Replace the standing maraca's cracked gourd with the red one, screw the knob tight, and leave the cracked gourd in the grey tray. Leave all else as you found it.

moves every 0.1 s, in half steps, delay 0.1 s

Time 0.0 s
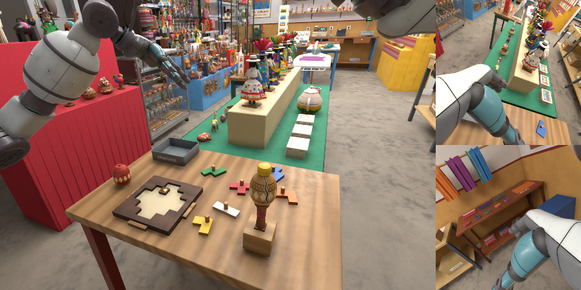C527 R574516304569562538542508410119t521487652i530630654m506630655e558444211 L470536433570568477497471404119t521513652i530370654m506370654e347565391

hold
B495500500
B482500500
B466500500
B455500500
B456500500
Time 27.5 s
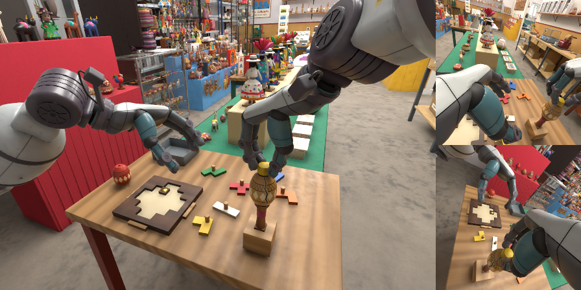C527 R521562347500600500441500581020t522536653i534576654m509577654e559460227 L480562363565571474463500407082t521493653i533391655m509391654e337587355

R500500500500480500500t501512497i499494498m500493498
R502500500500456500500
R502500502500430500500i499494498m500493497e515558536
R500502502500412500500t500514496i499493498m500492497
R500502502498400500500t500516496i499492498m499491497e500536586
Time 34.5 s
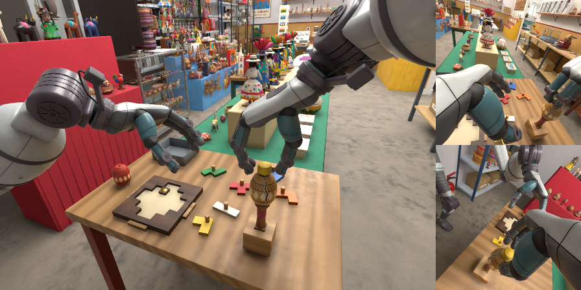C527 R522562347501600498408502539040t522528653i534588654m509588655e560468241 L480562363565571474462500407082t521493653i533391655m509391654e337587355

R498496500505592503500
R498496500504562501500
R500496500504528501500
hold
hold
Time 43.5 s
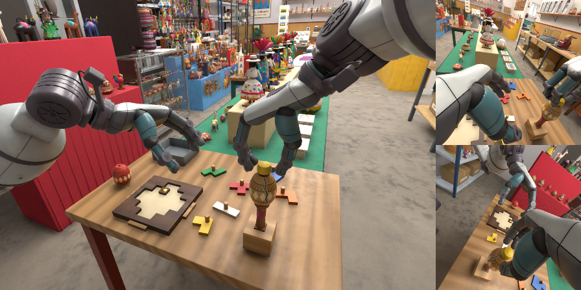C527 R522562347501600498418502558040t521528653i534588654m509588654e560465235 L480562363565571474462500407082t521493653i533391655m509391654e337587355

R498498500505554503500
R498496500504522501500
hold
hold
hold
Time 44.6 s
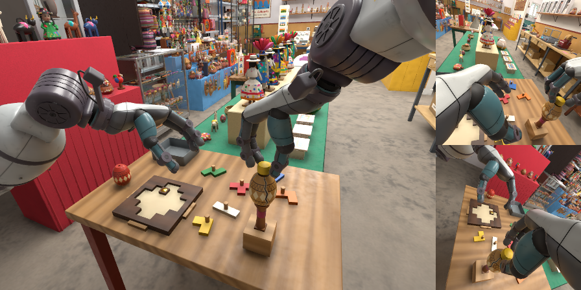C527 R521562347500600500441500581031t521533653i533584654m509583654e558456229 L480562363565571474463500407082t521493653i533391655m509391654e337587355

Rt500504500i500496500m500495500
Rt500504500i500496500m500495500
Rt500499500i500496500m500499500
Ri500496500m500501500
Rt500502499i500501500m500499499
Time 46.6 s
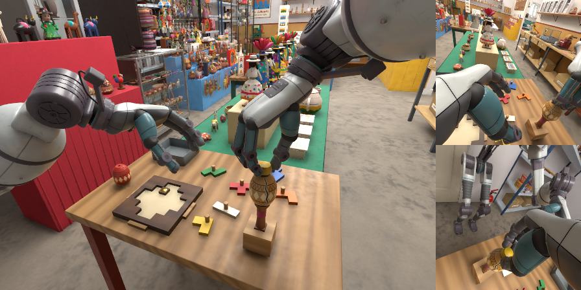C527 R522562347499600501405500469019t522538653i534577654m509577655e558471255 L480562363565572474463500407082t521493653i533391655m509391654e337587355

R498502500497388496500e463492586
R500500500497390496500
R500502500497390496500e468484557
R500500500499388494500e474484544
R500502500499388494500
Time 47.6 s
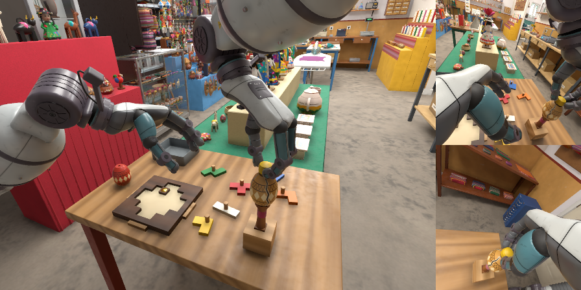C527 R522562347499600500564500423019t522538653i534577654m509577654e548464275 L479562363565571474463500407082t521493653i533391655m509391654e337587355

R500500500502390498500
R500502500502388500500e530492419
R500502500502388500500
R500500498502390500500e540508387
R498502498504390499500
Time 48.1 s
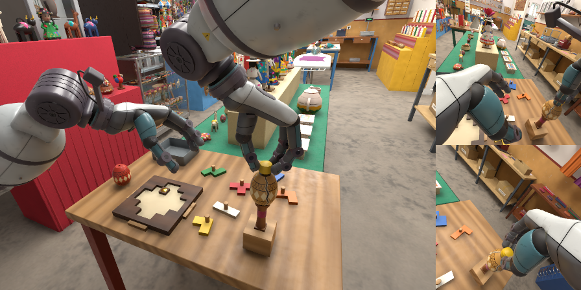C527 R522562347500600499600500510019t522538653i534577654m509577654e553460258 L479562363565571474462500407082t521493653i533391655m509391654e337587355

R498502498504390501500t499516495e539532369
R500500498502392502500
R502502498502398502500e524536386
R500502498502406502500e512520410
R498502498503414504500e494474444
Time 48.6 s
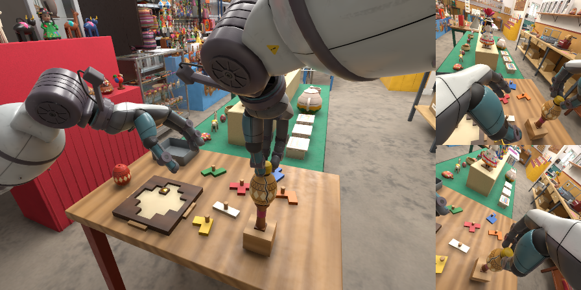C527 R521562347501600498551501586019t521538653i534577654m509577655e561465230 L480562363565571474462500407082t521493653i533391655m509391654e337587355

R498500500503432504500e481442477
R500496502503462504500
R500492502
R500486500
R500482498
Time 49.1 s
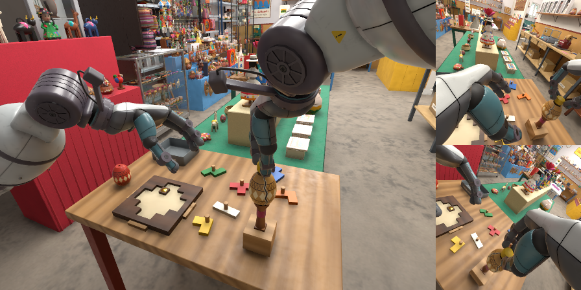C527 R521561347500600500505500600019t521538653i534577654m509577655e558458223 L479562363565571474463500407082t521493653i533391655m509391654e337587355

R500480498
R500478500
R500478500
R500484500
R500492500
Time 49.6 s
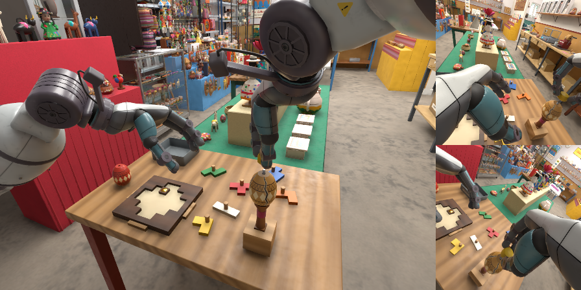C527 R521556347500600500506500600019t521538653i534577654m509577655e558456221 L480562363565571474463500407082t521493653i533391655m509391654e337587355

hold
hold
R519492484509504496500
R540488466519508494500
R563492446524510496500
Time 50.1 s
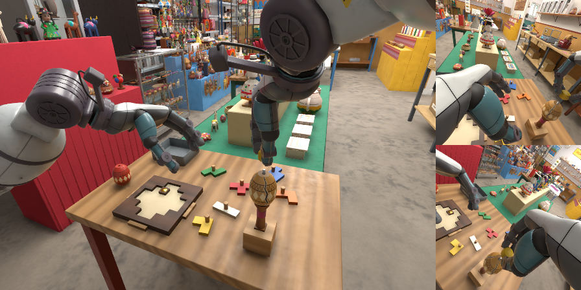C527 R522554346501600502506498600019t521538653i534577654m509577655e558456219 L479563363565571474463500407082t521493653i533391655m509391654e337587355

R576500437524510498500t502516496m499491496 L505500493
R584508436522510498500 L524504487500496498500
R582512440520510496500 L545508481500492498500
R577512443518508497500 L568510473500488498500e582526483
R571512446516508497500 L579510465500486498500e596526478
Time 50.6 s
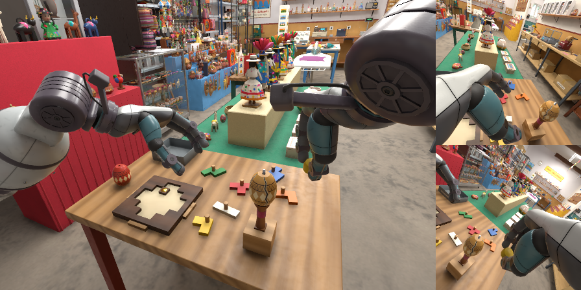C527 R541554332505597522515478596018t521538653i534577654m508577654e559483185 L484563361566571475465500406082t521493653i533391655m509391654e342589354

R562510452514506497500e464638413 L588512459499484496500e604528470
R551506458514506497500e463608434 L594516458499482496500e607528462
R533506471e474564456 L592522460499484496500e598524457
R514502489504502499500 L585530466499488496500e582520458
L571534475500492498500e559516465
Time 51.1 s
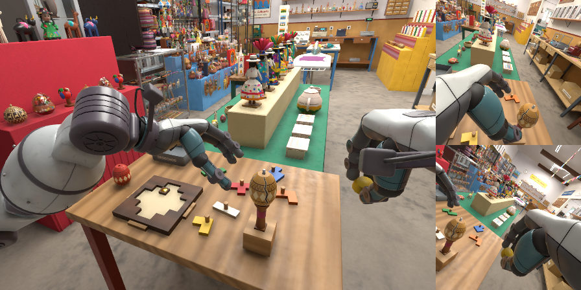C527 R555556321508594533519466592018t521538653i534577654m508577654e551513165 L506567352571569483478500403082t521493653i533391655m509391654e367596346

L552534486e538512473
L537528493e521506482
L527526493e512506488
L517516495
hold
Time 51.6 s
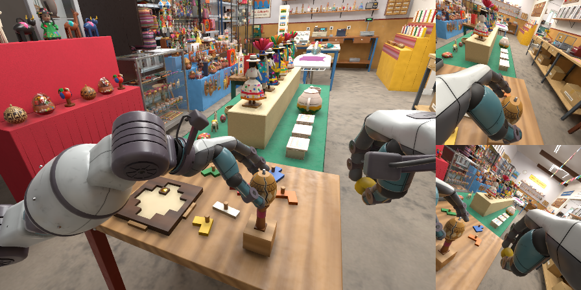C527 R555556322508594533519466592018t521538653i534577654m508577654e551513165 L519574348572568486481500402082t521493653i533391655m509391654e377598340

hold
hold
Lm500501500
Lt500496500i500504500m500504500
Li500505500m500505500
Lt500496500i500505500m500505500
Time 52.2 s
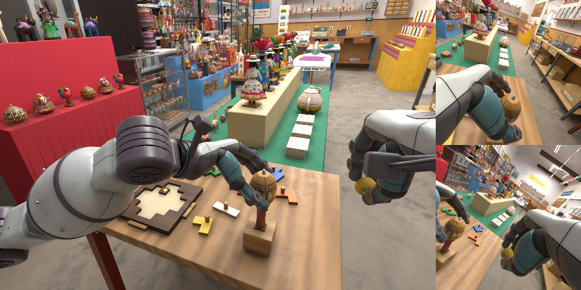C527 R555556322508594533519466592018t521538653i534577654m508577654e551513165 L520575347572568486481500402080t521493653i533392655m509392654e377599339

Lt500496500i500505500m500505500
Lt500496500i500505500m500505500
Lt500496500i500505500m500505500
Lt500496500i500505500m500505500
Lt500496500i500505500m500505500
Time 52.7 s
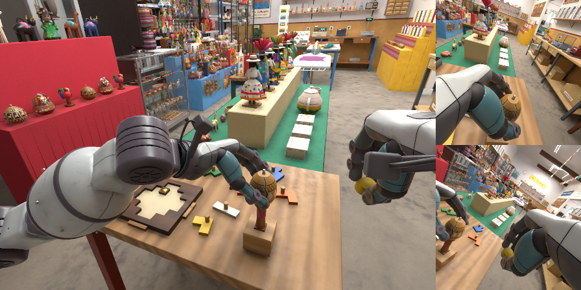C527 R555556322508594533519466592018t521538653i534577654m508577654e551513165 L520575347572568486481500402066t522486653i533400655m509400654e377599339

Lt500496500i500505500m500505500
Lt500496500i500505500m500505500
Lt500496500i500505500m500505500
Lt500496500i500505500m501500500
Lt500501500i500505500m500499500
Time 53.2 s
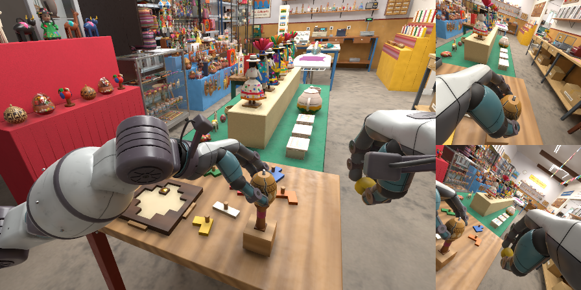C527 R555556322508594533519466592018t521538653i534577654m508577654e551513165 L520575348572568486481500402054t522481653i533407655m509407654e377599339

Rt500516495i498493498 Lt500496500i500501500m500502500
Lt500491499i500503499m500505499
Lt501486498i500504499m500506499
L502492500i499505499
L500480500t501487498i499507499m500507498
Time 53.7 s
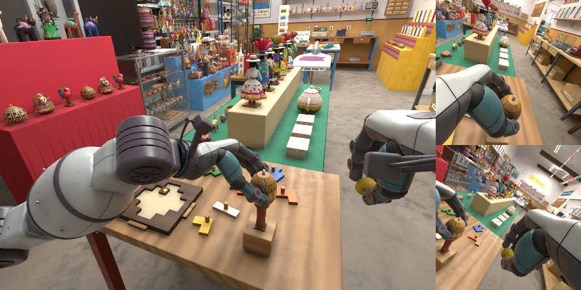C527 R555556322508594533519466592018t521538653i533577654m508577654e551513165 L520575347572568486481500402050t522479653i534409655m509408655e377599339

L500462500m500508498
L500446500e525482516
L500424500e537472524
L500406500e548464530
L497406505500494502500e553448543
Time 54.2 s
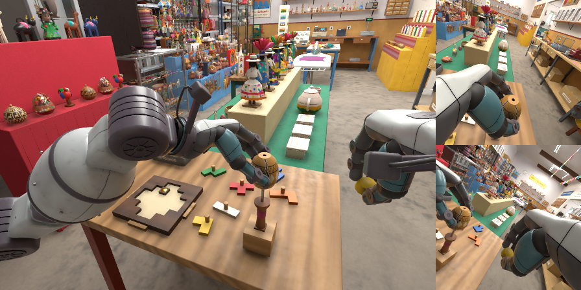C527 R555556322508594533519466592018t521538653i533577654m508577654e551513165 L520562348572568486481500402050t522480653i534410655m509409654e383595342

L492418514499486508500e553444545
L482444532498476513500e549452532
L470472548497470517500e538466519
L458496567497464517500e517476517
L452506582497462515500e502480520
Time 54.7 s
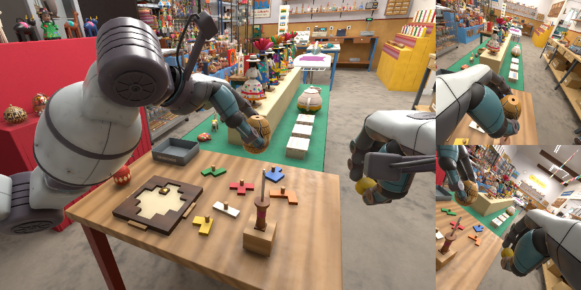C527 R555556322508594533519466592018t521538653i533577654m508577654e551513165 L516547354569573495496498400050t522480653i534410655m509409654e394584350

L446514591498462513500e488486521
R500500500 L444522594498464513500e477490520
L442526594500466510500e471494520
L444528594501468508500e467496518
L442532594501470508500e463500517
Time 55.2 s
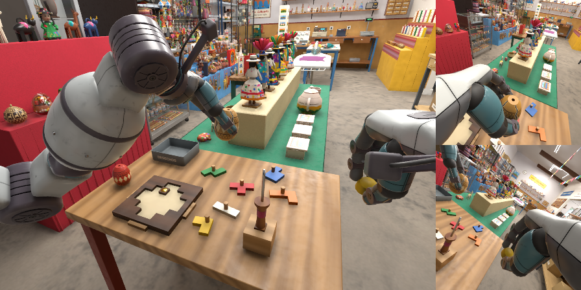C527 R556556322508594533519466592018t521538653i533577654m508577654e551513165 L503551377559579514527497404050t522480653i534410655m509409654e391581355

L444532594503470506500e462500513
L444536594503470506500e461502511
L446536591503470504500e463504509
L443538590504472501500e463504509
L445538589504472501500e463504507
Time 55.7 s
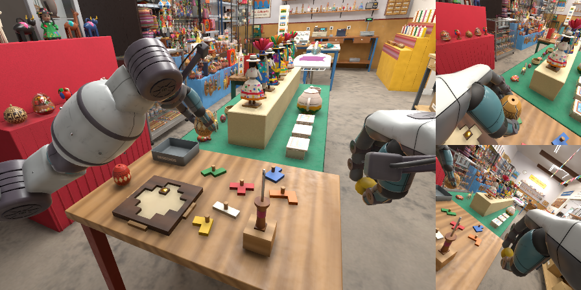C527 R555556322508594533519466592018t521538653i533577654m508577654e551513165 L487560404549581531553500415050t522480653i534410655m509409654e381581358

L445542589506470501500e466504504
L447542589506470499500e472504503
L447546587506470499500e474508501
L447544587507470497500e478506500
L449546587509468496500e484506499
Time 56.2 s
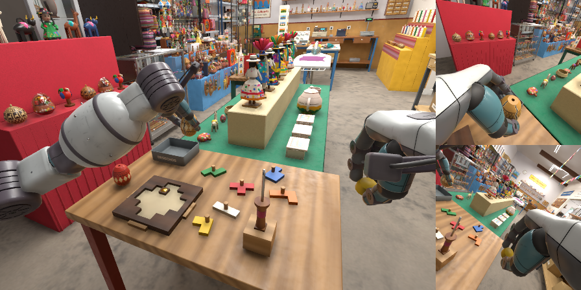C527 R556556322508594533519466592018t521538653i533577654m508577654e551513165 L472571427540580546573503432050t522480653i534410655m509409654e373582360

L449550585509466494500e489506496
L452552580511466492500e497508493
L455552575513464492500e504508491
L463550562514464489500e512508490
L472544548514466489500
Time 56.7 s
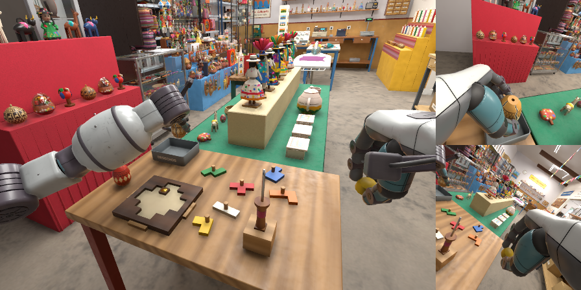C527 R555556322508594533519466592018t521538653i533577654m508577654e551513165 L461582447530574561588503453050t522480653i534410655m509409654e371584359

L485528527511476492500
L494514511
hold
hold
L497524494496500501500
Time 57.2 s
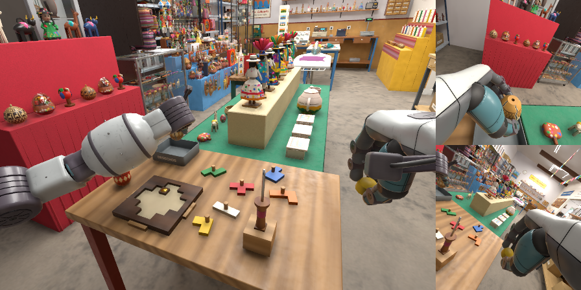C527 R556556322508594533519466592018t521538653i533577654m508577654e551513165 L456588454523568570595500469050t522480653i534410655m509409654e374585357

Rt499515496m501491496 L495550493492500499500
L495568495e493518483
L498564498498500500500e494514487
L500550498
L500536498
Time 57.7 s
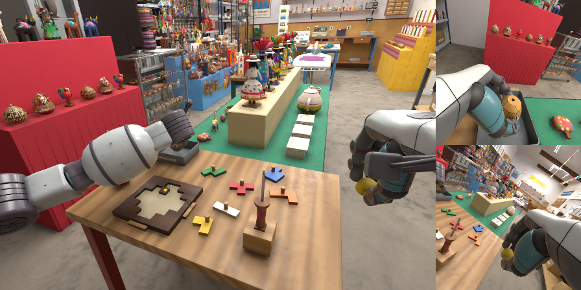C527 R556556322508594533519466592019t520538653i533576654m509577654e551513165 L455601453522570567595499469050t522480653i534410655m509409654e373588354

L500524498
L500518500
Rt501516495 L502510500
L500504500
hold
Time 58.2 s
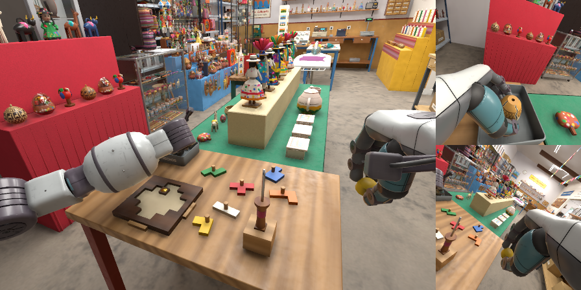C527 R556556322508594533519466592019t520538653i533576654m510577654e551513165 L455607453522570567595499469050t522480653i534410655m509409654e373590352

hold
Lt500493499i500503499m500503499
L502500500t499500500i500501500m500500501
Lt500501500i500499500m500499500
hold
Lt500501500i500499500m500499500
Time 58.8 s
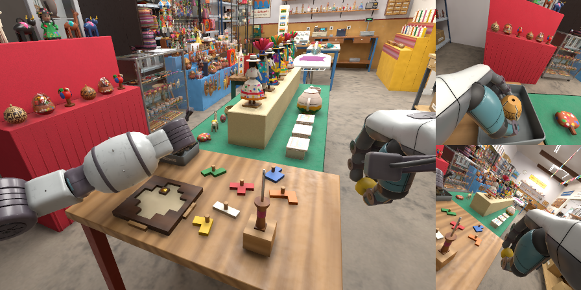C527 R555556322508594533519466592019t520538653i533576654m510577654e551513165 L455607453522570567595499469053t522482653i534409655m509407655e373590352

Li500499500m500499500
Lt500505500i500494500m500494500
Lt500507500i500489500m500491500
Lt500505500
Lt500501500i500495500
Lt500499500
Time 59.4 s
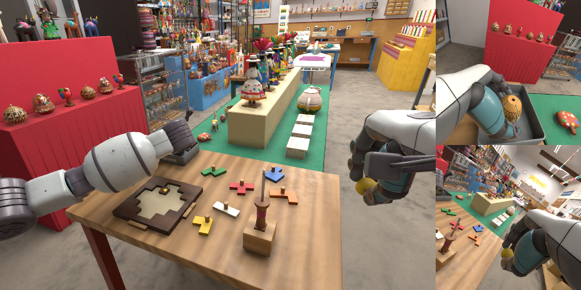C527 R556556322508594533519466592019t520538653i533576654m510577654e551513165 L455607453522570567595499469069t522488653i534399655m509399655e373590352

Rt502516496m499491496
hold
L502500500
L504496497
L502486498
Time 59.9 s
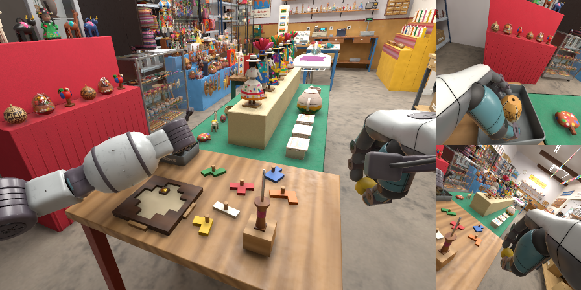C527 R555556322508594533519466592019t521538653i533576654m509576654e551513165 L455607453522570567595499469069t522487653i534398655m509398655e373590352

L499472496
L497458494e496490513
L496444489498502500500e489488516
L489430484496506501500e481488518
L471430473494518503500e450496513
